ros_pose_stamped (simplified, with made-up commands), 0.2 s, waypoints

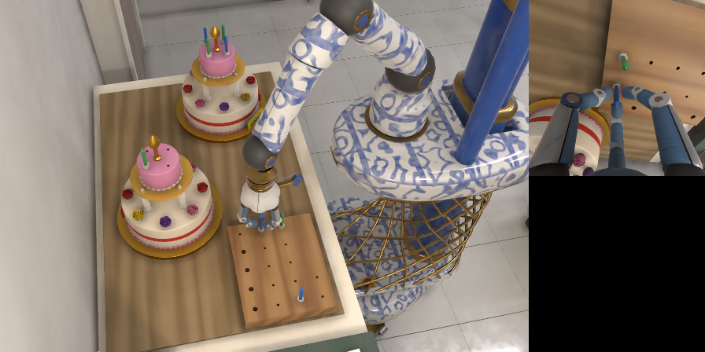R 445 176 95, 0 0 -100, 32 95 0, 17, tips 0 -17 146, 15 9 147, -14 8 147. Base. Camera 580 899 1217, -12 -60 -79, -98 19 0
pose: {position: {x: 0.4449, y: 0.1760, z: 0.0946}, orientation: {x: 0.163, y: 0.987, z: 0.000, w: 0.001}}
gripper: {position: 0.0175}
thumb: {thumb_x: 0.0000, thumb_y: -0.0167, thumb_z: 0.1463}
index: {index_x: 0.0145, index_y: 0.0087, index_z: 0.1466}
middle: {middle_x: -0.0143, middle_y: 0.0085, middle_z: 0.1465}
base: {forward: 0.0000, left: 0.0000, turn_left: 0.000}

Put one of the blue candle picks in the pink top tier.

pose: {position: {x: 0.4448, y: 0.1760, z: 0.0948}, orientation: {x: 0.163, y: 0.987, z: 0.000, w: 0.001}}
gripper: {position: 0.0084}
thumb: {thumb_x: 0.0000, thumb_y: -0.0127, thumb_z: 0.1463}
index: {index_x: 0.0105, index_y: 0.0057, index_z: 0.1466}
middle: {middle_x: -0.0103, middle_y: 0.0055, middle_z: 0.1465}
